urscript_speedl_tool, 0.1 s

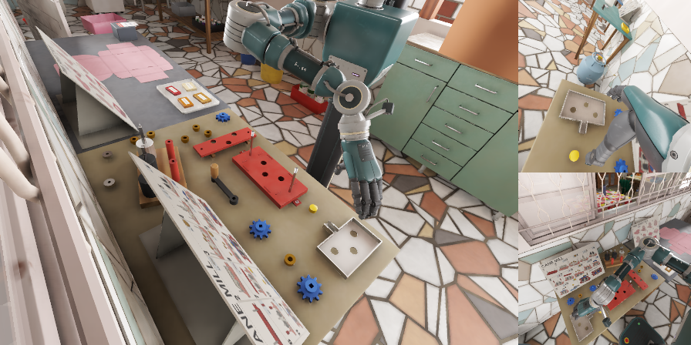R 278 435 394, 0 100 1, 37 1 -93, 96, tips 15 -20 118, 21 114 120, 4 114 120, -13 116 117, -28 112 97. Base. Camera 592, 8 71 70, 99 -11 0

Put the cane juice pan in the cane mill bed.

speedl(in_tool([0.061, 0.160, 0.202, 0.00, 0.00, -0.69]), a=5)
rq_move(0)
set_thumb([0.000, 0.000, 0.000])
set_index([0.000, 0.000, 0.000])
set_middle([0.000, 0.000, 0.000])
set_ring([0.000, 0.000, 0.000])
set_little([0.000, 0.000, 0.000])
set_base([0.000, 0.000, 0.00])
